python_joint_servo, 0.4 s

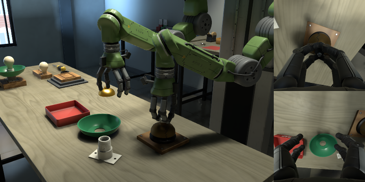R joints 9 -14 71 58 116 153 16, 487 -265 138, 0 0 -100, 0 100 0, 89, tips 18 -52 146, 18 53 147, -18 53 147, -18 -53 147. L joints -30 16 15 87 111 158 149, 471 -29 85, 0 0 -100, -99 -14 0, 0, tips 19 3 146, 18 -5 145, -18 -3 145, -18 3 144. Torso joints 756. Base. Camera 1129 482 480, -68 -65 -33, -69 72 0
right.servo_j([0.163, -0.249, 1.232, 1.020, 2.017, 2.672, 0.283])
right.gripper.move(0.089)
right.move_thumb(0.018, -0.052, 0.146)
right.move_index(0.018, 0.053, 0.147)
right.move_middle(-0.018, 0.053, 0.147)
right.move_ring(-0.018, -0.053, 0.147)
left.servo_j([-0.528, 0.271, 0.256, 1.510, 1.933, 2.762, 2.604])
left.gripper.move(0.000)
left.move_thumb(0.019, 0.003, 0.146)
left.move_index(0.018, -0.005, 0.145)
left.move_middle(-0.018, -0.003, 0.145)
left.move_ring(-0.018, 0.003, 0.144)
torso.move(0.756)
base.move(0.000, 0.000, 0.000)

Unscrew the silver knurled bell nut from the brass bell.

right.move_index(0.018, 0.053, 0.146)
right.move_middle(-0.018, 0.053, 0.146)
right.move_ring(-0.018, -0.053, 0.146)
left.servo_j([-0.531, 0.261, 0.282, 1.492, 1.933, 2.761, 2.493])
left.gripper.move(0.010)
left.move_thumb(0.019, 0.015, 0.146)
left.move_index(0.018, -0.014, 0.146)
left.move_middle(-0.018, -0.015, 0.146)
left.move_ring(-0.018, 0.015, 0.146)
